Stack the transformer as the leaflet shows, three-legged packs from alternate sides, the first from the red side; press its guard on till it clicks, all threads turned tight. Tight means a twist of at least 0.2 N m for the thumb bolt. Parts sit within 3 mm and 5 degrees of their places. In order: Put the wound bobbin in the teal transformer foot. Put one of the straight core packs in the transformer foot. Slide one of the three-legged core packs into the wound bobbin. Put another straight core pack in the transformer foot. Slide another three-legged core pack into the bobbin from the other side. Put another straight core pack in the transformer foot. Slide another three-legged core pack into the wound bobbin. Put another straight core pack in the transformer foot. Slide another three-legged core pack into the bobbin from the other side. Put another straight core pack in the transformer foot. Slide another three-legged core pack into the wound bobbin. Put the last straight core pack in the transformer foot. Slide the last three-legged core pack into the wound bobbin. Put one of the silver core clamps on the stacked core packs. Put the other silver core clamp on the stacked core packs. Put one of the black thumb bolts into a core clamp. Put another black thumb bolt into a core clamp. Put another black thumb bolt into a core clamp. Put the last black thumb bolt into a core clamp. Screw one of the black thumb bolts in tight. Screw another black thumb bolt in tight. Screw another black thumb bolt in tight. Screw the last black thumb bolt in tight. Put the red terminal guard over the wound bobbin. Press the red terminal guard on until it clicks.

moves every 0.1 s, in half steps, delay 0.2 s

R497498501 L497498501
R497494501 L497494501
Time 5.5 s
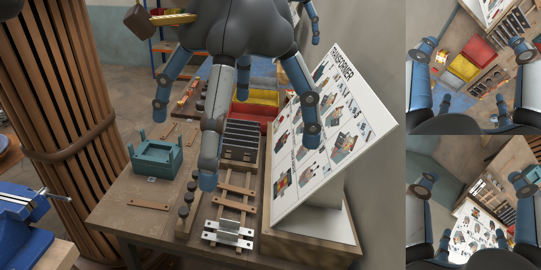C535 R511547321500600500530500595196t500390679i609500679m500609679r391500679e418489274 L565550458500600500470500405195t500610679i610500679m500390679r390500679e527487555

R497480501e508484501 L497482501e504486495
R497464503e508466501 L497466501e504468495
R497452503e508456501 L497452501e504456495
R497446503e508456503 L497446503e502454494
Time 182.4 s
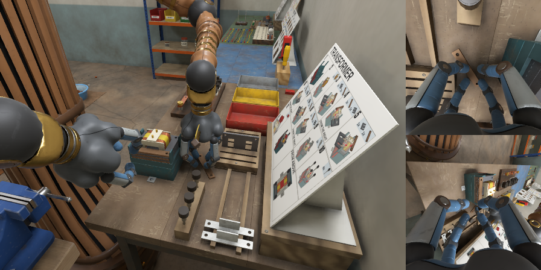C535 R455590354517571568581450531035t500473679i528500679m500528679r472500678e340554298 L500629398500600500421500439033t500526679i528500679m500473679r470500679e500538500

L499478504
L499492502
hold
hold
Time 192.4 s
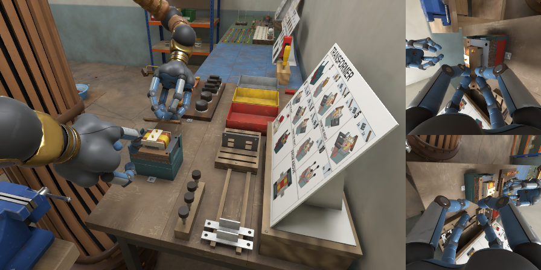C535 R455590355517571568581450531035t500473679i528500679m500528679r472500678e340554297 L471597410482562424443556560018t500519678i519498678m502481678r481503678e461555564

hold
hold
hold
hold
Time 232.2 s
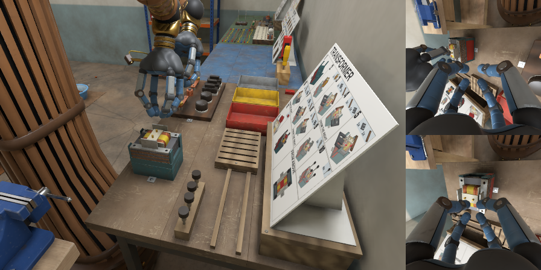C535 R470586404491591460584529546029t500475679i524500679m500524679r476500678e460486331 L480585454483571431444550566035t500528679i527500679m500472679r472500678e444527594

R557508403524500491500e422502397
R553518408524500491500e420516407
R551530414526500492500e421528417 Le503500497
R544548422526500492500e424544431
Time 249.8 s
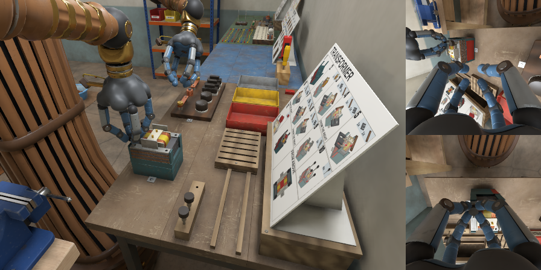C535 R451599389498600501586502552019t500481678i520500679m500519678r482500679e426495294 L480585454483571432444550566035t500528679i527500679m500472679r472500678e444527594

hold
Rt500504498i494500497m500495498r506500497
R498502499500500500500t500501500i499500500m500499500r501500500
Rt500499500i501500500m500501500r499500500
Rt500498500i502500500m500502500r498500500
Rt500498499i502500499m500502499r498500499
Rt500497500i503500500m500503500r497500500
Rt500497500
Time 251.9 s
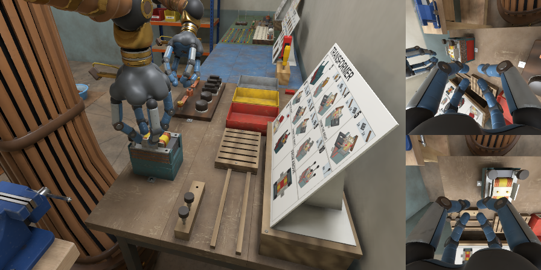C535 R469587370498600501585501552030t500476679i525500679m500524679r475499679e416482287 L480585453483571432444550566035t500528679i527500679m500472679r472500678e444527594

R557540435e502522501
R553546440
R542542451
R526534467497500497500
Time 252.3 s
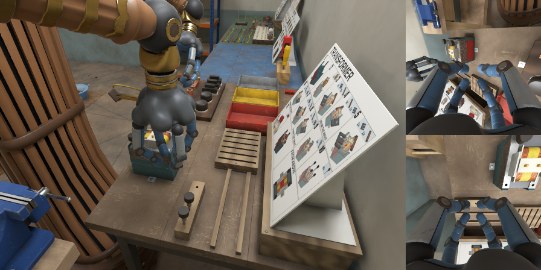C535 R483593355498600501586501551029t500476679i525500679m500524679r475499679e414485286 L480585454483571432444550566035t500528679i527500679m500472679r472500678e444527594

R512520483
hold
hold
R497498501501500498500
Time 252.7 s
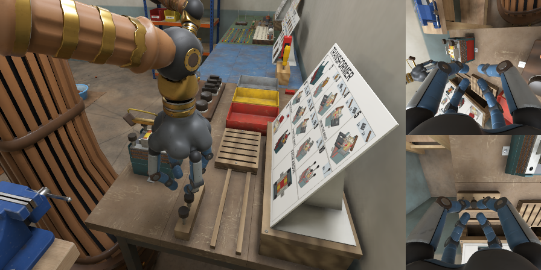C535 R490601346499600500586501551029t500476679i525500679m500524679r475499679e415490287 L480585453483571432444550566035t500528679i527500679m500472679r472500678e444527594

hold
R498500499
hold
hold
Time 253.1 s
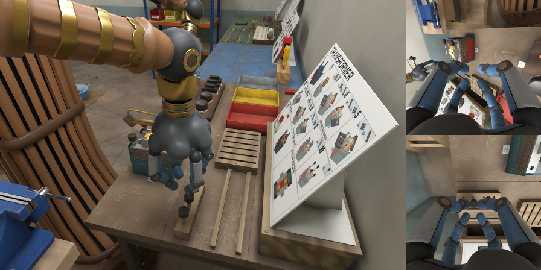C535 R490601347500600500586500552029t500476679i525500679m500524679r475499679e415491286 L480585453483571432444550566035t500528679i527500679m500472679r472500678e444527594

hold
R504518499
R511536500
R509544499e519528513
R505540498e514520509
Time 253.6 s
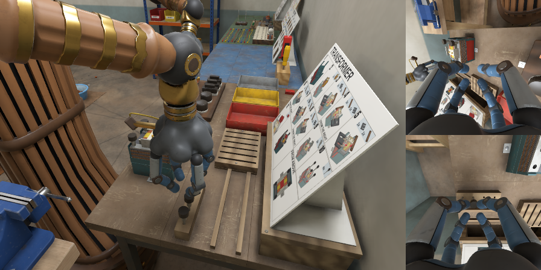C535 R491604347500600500586500552029t500476679i525500679m500524679r475499679e415492287 L480585454483571432444550566035t500528679i527500679m500472679r472500678e444527594

R501534498 Le507498498
R498526499
R498514499
hold
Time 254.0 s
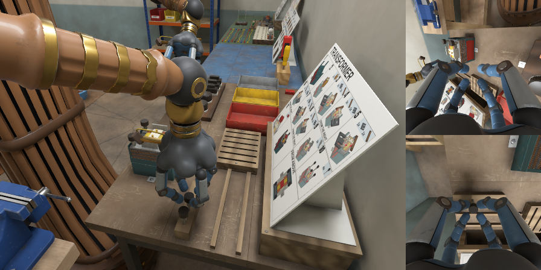C535 R493613346500600500586500552029t500476679i525500679m500524679r475499679e418498289 L480585453483571432444550566035t500528679i527500679m500472679r472500678e444527594

hold
Rt500502500i497500500m500496499r503501499
Rt500504500i495500500m500494499r506501499
Rt500504500m500495500r505500500
Rt500504500i495500500m500495500r504500500
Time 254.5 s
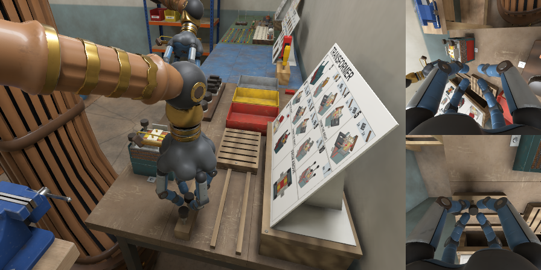C535 R493614347500600500586500552027t500477679i524500679m500523679r476500679e418498289 L480585454483571432444550566035t500528679i527500679m500472679r472500678e444527594

Rt500499500i495500500m501500500r505500500
Rt500501500i498500499m500498499r502500499
Rt500504497i494500496m500493496r506500496
Rt500508496i489500493m500489494r510500494
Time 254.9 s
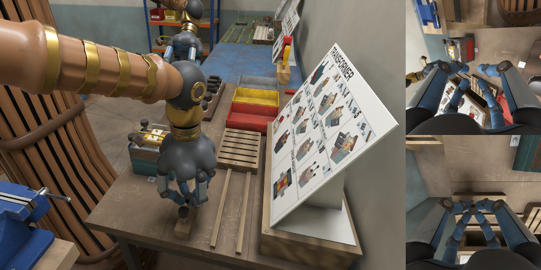C535 R493614347500600500586500552022t500478679i520500680m500520679r480500680e418498289 L480585454483571432444550566035t500528679i527500679m500472679r472500678e444527594

R498498499t500508496i488500493m500488494r512500494
R496490499
R492478497
R494460500
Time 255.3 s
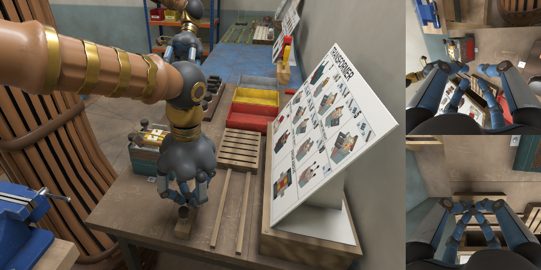C535 R493613346500600500586500552019t500480678i519500678m500518678r481500678e418498289 L480585453483571432444550566035t500528679i527500679m500472679r472500678e444527594

R495446502
R493438514e503462499
R492432529e509458503
R488426547e516460508
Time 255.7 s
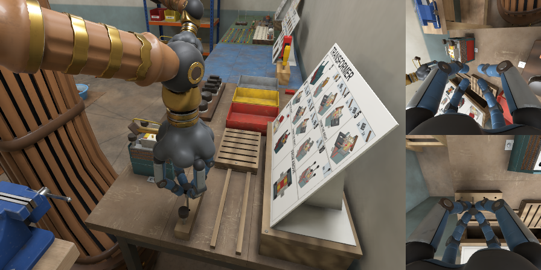C535 R492602348500600500586500551019t500480678i519500678m500518678r481500678e416491287 L480585453483571432444550566035t500528679i527500679m500472679r472500678e444527594

R487424563e521462512 Le504500499
R482432576e529470519
R479444584e540474526
R479464592e550486534
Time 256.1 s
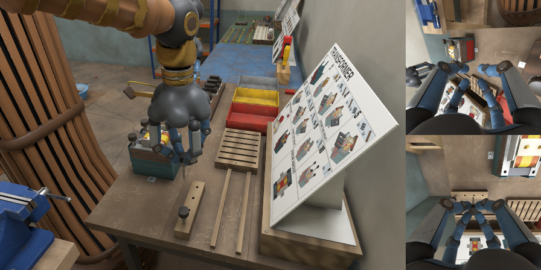C535 R489587361501600500586500551019t500480678i519500678m500518678r481500678e420482290 L480585453483571432444550566035t500528679i527500679m500472679r472500678e444527594

R478480598e555498538
R476492600e559506544
R476498600e561508549
R476500600
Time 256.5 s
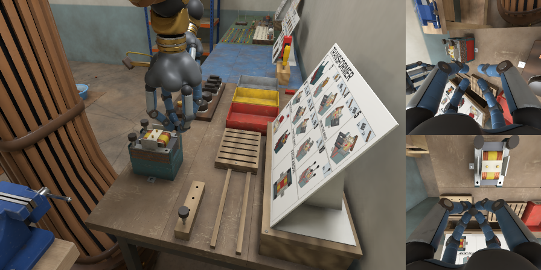C535 R485581380500600500586500551019t500480678i519500678m500518678r481500678e428480295 L480585454483571432444550566035t500528679i527500679m500472679r472500678e444527594

R477502591
R483512560
R491522526
R495516507
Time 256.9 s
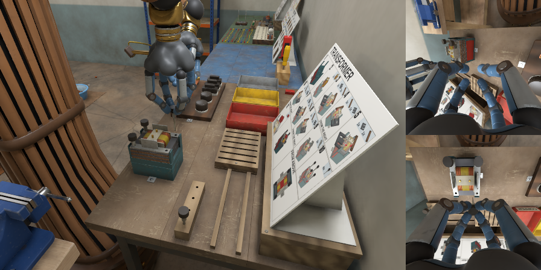C535 R480583401500600499586500551019t500480678i519500678m500518678r481500678e443483308 L480585454483571432444550566035t500528679i527500679m500472679r472500678e444526594

Ri490500495m501489494
hold
hold
hold
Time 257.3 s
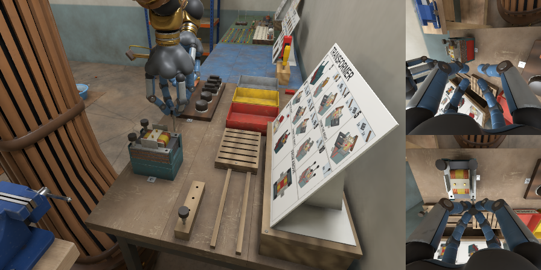C535 R480585402500600500586500551019t500480678i519500678m500518678r481500678e444485309 L480585453483571432444550566035t500528679i527500679m500472679r472500678e444526594

R496506499501500496500
R497514497502500494500
R497516497
R496516499e502506501
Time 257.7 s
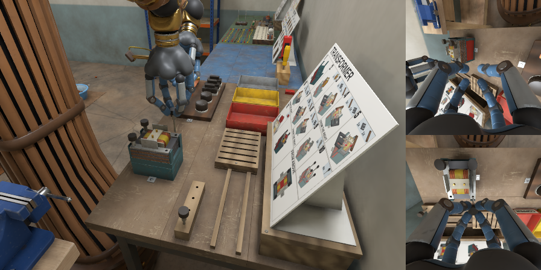C535 R480586402501600500586499551019t500480678i519500679m500518678r481500678e443486309 L480585454483571432444550566035t500528679i527500679m500472679r472500678e444526594

R498518499501500498500
R498518499
R496522499
R496528499
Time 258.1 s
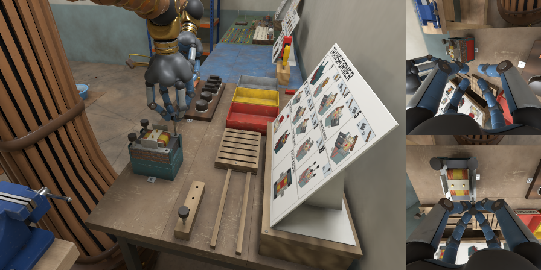C535 R480590402503600501586497551019t500480678i519500679m500518678r481500678e443488309 L480585454483571432444550566035t500528679i527500679m500472679r472500678e444527594

R496528499
R496524499
R499520497
R498516499e503506503
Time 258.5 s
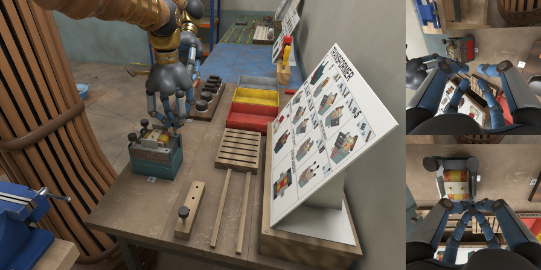C535 R480596402503600501586497551019t500480678i519500679m500518678r481500678e443492309 L480585454483571432444550566035t500528679i527500679m500472679r472500678e444527594

R496510499
hold
hold
hold
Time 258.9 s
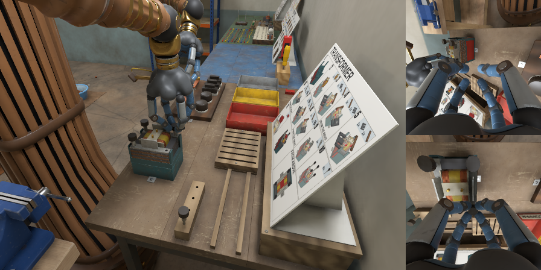C535 R480599402503600501586497551019t500480678i519500678m500518678r481500678e444494310 L480585454483571432444550566035t500528679i527500679m500472679r472500678e444527594

hold
Rt500504498i495500498m500494497r505500497
Rt500501500i499500500m500499500r501500500
Rt500499500i501500500m500501500r499500500
Rt500498500i502500500m500502500r498500500
Rt500498500i502500500m500502500r498500500
Rt500497500i503500500m500503500r498500500
Rr498500500
Rt500499500i502500500m500503500r498500500
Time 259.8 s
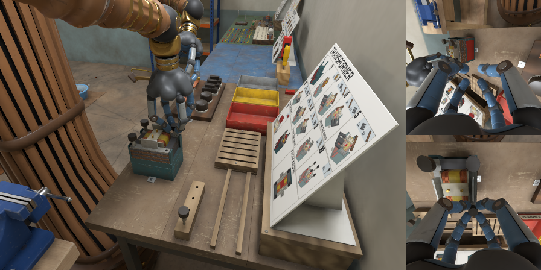C535 R480599402503600501586497551023t500478679i521500679m500521679r479500679e444494310 L480585454483571432444550566035t500528679i527500679m500472679r472500678e444527594

Ri502500500r498500500
R498498499
R498488499t500499500m500501500
R498470499r499500500
R498450495
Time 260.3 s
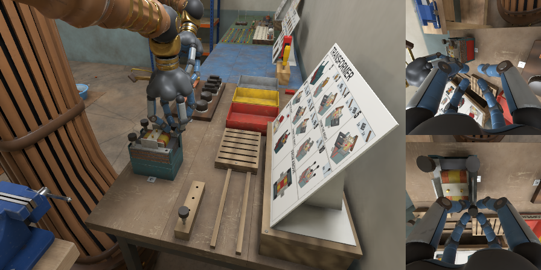C535 R480599402503600501586497551028t500476679i524500679m500524679r476500679e444494310 L480585454483571432444550566035t500528679i527500679m500472679r472500678e444527594

R498434487e492456487
R500444464
R505472430499500502500
R507494407
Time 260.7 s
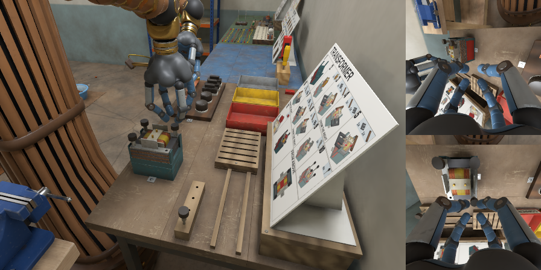C535 R480586399503600501586497552030t500475679i525500679m500524679r475500679e440485306 L480585454483571432444550566035t500528679i527500679m500472679r472500678e444527594

R509500401e442488452
R508502403e446486460
R508504403499500502500e444490459
R508508405e449496465
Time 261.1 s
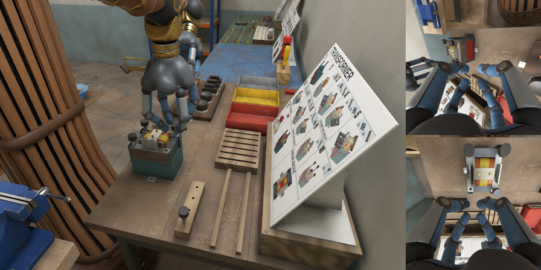C535 R483586381502600501586498551030t500475679i525500679m500524679r475500679e430483297 L480585453483571432444550566035t500528679i527500679m500472679r472500678e444527594

R508516405e453502471
R509526408
R508532410497500501500
R507538413
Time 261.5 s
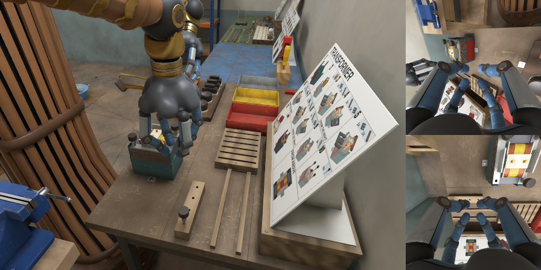C535 R485589360501600501586499552030t500475679i525500679m500524679r475500679e418482289 L480585454483571432444550566035t500528679i527500679m500472679r472500678e444527594

R506542422e475522487
R505538438e487514494
R502528456e494512498
R502516477e498510499
